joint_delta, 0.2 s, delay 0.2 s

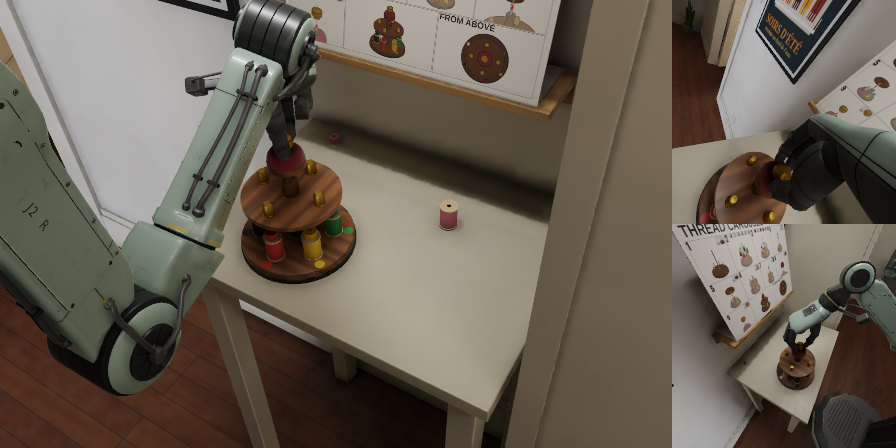R joints -15 1 124 21 -93 -30, 476 202 208, 1 0 -100, 61 79 0, 24, tips 20 35 148, 31 78 150, 8 77 150, -13 48 80. Torso joints 787. Camera 41 -454 800, 44 56 -70, 73 -67 -8

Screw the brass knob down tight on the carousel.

R477484511444531579482t502517495i499489497m499492497r500500494
